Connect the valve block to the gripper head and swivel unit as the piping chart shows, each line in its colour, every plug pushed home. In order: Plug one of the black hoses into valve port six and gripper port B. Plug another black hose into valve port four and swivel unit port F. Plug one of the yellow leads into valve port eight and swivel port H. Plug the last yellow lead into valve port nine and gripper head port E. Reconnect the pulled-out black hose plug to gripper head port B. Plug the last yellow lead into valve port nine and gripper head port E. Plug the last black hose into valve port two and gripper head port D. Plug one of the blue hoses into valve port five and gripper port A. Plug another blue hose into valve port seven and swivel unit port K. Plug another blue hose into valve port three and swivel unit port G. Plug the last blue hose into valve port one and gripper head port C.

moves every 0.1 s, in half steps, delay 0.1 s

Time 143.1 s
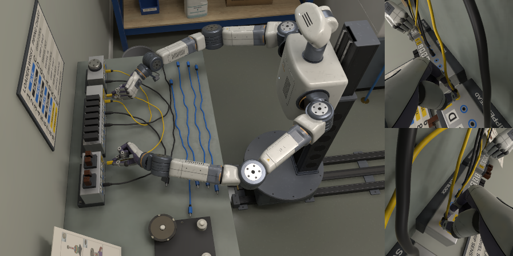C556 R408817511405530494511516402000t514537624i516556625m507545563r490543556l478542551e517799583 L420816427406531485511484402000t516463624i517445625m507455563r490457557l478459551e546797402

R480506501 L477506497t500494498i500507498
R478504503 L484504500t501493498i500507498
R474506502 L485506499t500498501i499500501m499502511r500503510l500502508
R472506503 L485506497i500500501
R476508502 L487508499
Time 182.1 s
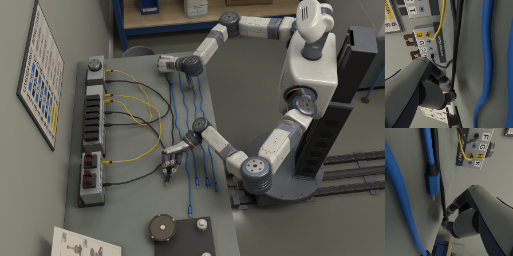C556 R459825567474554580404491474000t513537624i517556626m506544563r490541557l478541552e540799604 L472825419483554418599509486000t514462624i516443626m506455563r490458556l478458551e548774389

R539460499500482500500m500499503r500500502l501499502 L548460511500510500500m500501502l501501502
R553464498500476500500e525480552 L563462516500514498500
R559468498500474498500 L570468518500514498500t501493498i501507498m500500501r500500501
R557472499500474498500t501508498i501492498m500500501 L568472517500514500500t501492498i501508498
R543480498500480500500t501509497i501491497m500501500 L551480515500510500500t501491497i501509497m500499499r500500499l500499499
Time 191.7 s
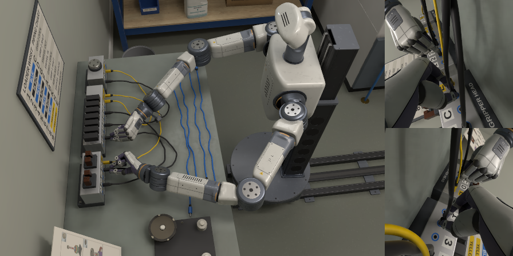C556 R413815455405530488512500401000t515537625i518555626m507545563r490543556l478542551e501794552 L418816419406531489512500401000t515463625i516444625m507455563r489457556l478458551e543793381

Le491502506
R481508505 L483506498
R482506504 L485506497
R486506503 L489506496
R492504502 L493504497
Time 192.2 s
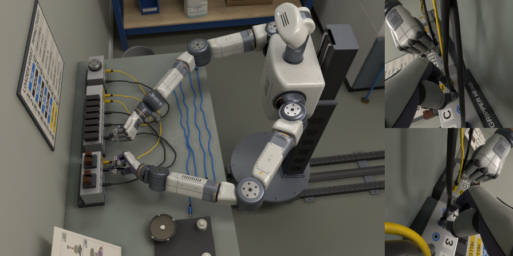C556 R413816455405531488512500401000t515537625i518555626m507545563r490543556l478542551e501794551 L417816419406531489512500401000t515463625i516445625m507455563r489457556l478458551e542793381

R496504501 L498504499
R496504501 L498502499
hold
hold
R498502500t502512496i501488495 L498502500t501493498i501506498
R500502502t501505498i500496497m500499504r500498503l501498502 L500502500t500501500i500501500
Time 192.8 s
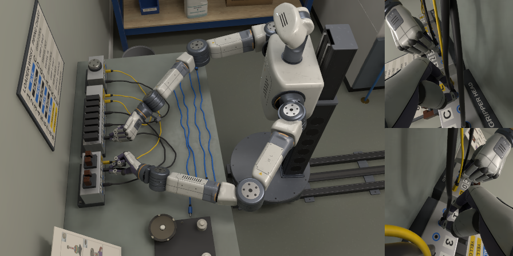C556 R413816455405530489512500401000t514537625i518555626m507545563r490543556l478542551e501795552 L418816419406531489512500401000t515463625i516444625m507455563r489457556l478458551e543793381

R500496502t501496499i499505499m500500507r500498507l501498506 L502496500t500502500i500498500
R502490500t501493500i499508500m500498508r500498508l501498507 L502490500t500504500i500496500
R506476501t501492500i498507500m500499507l500499505 L506476501t500507499i499493499m500500502r500501502l500501501
R513466501i498504500r500499503 L513468501t500506500m500501505r500502506l501503503
R523454503t500498500l500500501 L525456502t500503500i499497500m500501504r500501504l500501503
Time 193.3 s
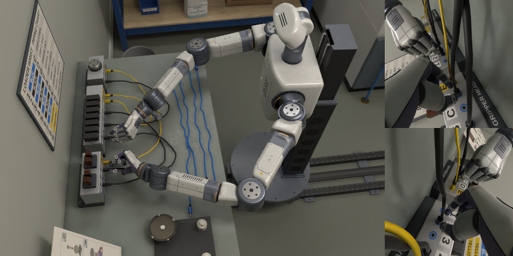C556 R414813455405531489512500401008t515530624i516564626m507543573r490540565l479539559e501794553 L419813419406531489512500401007t515469625i516438625m507455564r490457557l478459552e544791380

R534450504r500500501 L534450504m499501506r501503504l501501505
R536456504t500501500 L534456504m499500505r500501504l501501504e527466483
R528468504 L526470504m500500505r500501505l501501504e522472487
R513486501 L513486501m500500502r500500502
L504496501t500499499m500500502r500500502
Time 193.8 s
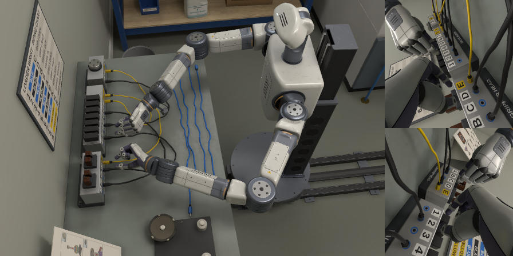C556 R422802456405531489512500401009t515530624i515564626m507544574r490540566l479539559e499790558 L426803420406531489512500401009t515471625i515436625m506457572r490460565l479461559e550784376

Ll500500501
R500500500 L500500500
R502500501 L501498498
R502500508502502500500 L505498495501498496500
R504498518504506499500 L511496487504496491500
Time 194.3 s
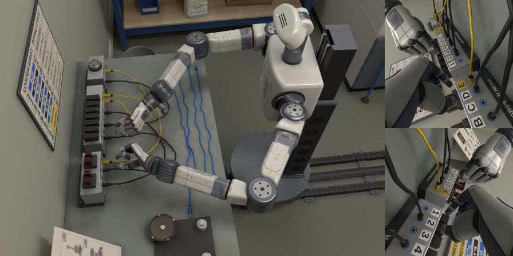C556 R422802456405531489511501401009t515530624i515564626m507544574r490540566l479539559e499790559 L426802419406531489512500401008t515470624i515436625m506457574r490460566l479461560e551783376

R508496533508514498500 L522492478506490482500
R513496544509520496500 L531492468509486475500
R514494552511524495500e497480523 L538490460512482472500
R514494558513526493500e500478525 L541490455514480472500
R514494558513528493500e498482519 L539490456514478474500
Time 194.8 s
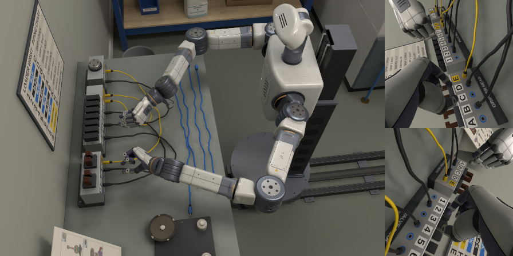C556 R424801467406533506496508400009t515530624i515564626m507544574r490540566l479539559e499788564 L434802412415549482524504403008t515470624i515436625m506457574r490460566l479461560e556777374

R514496558510530491500e499484513 L539490458515476476500
R515500556506532490500 L541498457513472478500
R512494553504532491500 L539492458510468483500
R512500553501534494500 L540500460509466488500
R509500547499534494500 L536500463508464492500
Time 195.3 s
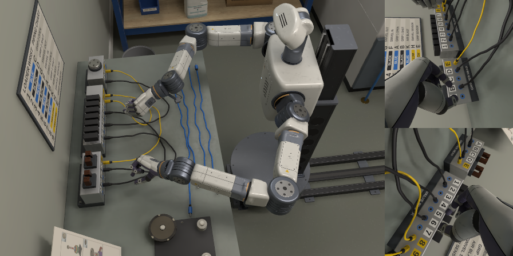C556 R428801483414539533471516406009t515530624i515564626m507544574r490540566l479539559e499785568 L445800400432566469547509412008t515470624i515436625m506457574r490460566l479461560e565773371

R508504543497534495500 L535504465507464494500
R510504541495534495500 L533506467503462497500
R509504539493534497500 L532506470502462500500
R507504537493534497500 L530504472500462500500
R506504534492532500500 L527504473498462500500
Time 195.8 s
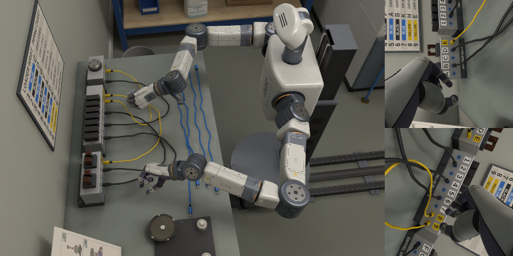C556 R431802495429544555445513418009t515530624i515564626m507544574r490540566l479539559e499785568 L454802391446570452573511433008t515470624i515436625m506457574r490460566l479461560e573776369

R506504534492532500500 L525504474497462503500
R506504534492532502500 L525504474495462503500
R503504532490534502500e500496492 L523504476493462504500
R505504530491534504500e500498490 L521506476492462502500e488488503
R505502530491532504500 L522506478492462502500
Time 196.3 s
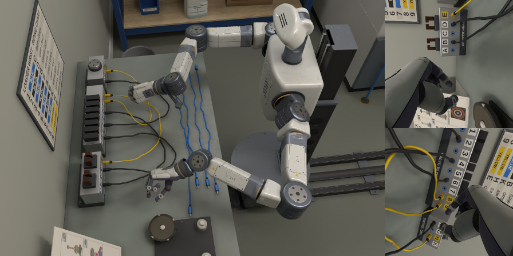C556 R433803505447549569423506436009t515530624i515564626m507544574r490540566l479539559e499786566 L461803383464566434591511460008t515470624i515436625m506457574r490460566l479461560e575777369

R505502530493532506500 L520502479490464502500
R503504530493532506500 L520508479490464500500
R503504528493532506500 L519506477489464498500
R503504528492532508500 L519506477489464498500
R504502526494530508500 L518504481489464498500
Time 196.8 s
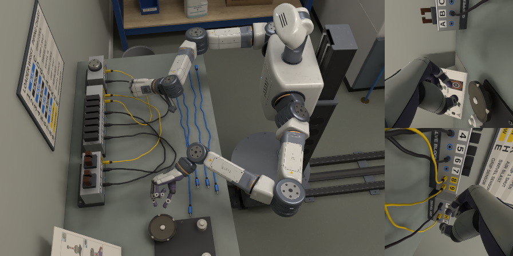C556 R435804513465552578408498461009t515530624i515564626m507544574r490540566l479539559e499787563 L468804377487560421599509491008t515470624i515436625m506457574r490460566l479461560e570774370

R504502526496528507500 L514504482489466498500
R503500520495522505500 L511504485491474498500
R501502512497514503500 L508502490494484499500
R501500506499508502500
hold
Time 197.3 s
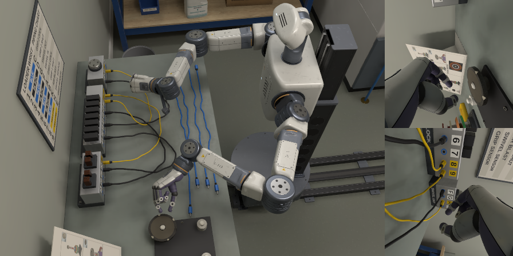C556 R436805518478555581403491479009t515530624i515564626m507544574r490540566l479539559e499788561 L472804373506554416599509513008t515470624i515436625m506457574r490460566l479461560e563772372

hold
hold
B496499498
B484498494
B468497488
B453496482
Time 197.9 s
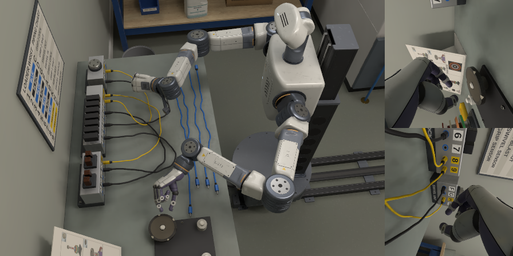C556 R439805520480554581402492481009t515530624i515564626m507544574r490540566l479539559e502788561 L473805375505554416599509512008t515470624i515436625m506457574r490460566l479461560e564772373

B446495479
B445494479
B452493482
B465494487
B482497493
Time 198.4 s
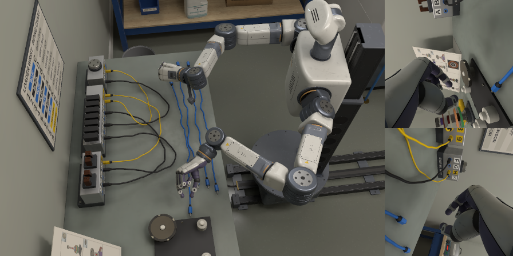C556 R468804535485554583401491488009t515530624i515564626m507544574r490540566l479539559e531788571 L491804388499554416599509505008t515470624i515436625m506457574r490460566l479461560e580772379

hold
L493508496
hold
L502498501500498500500
hold
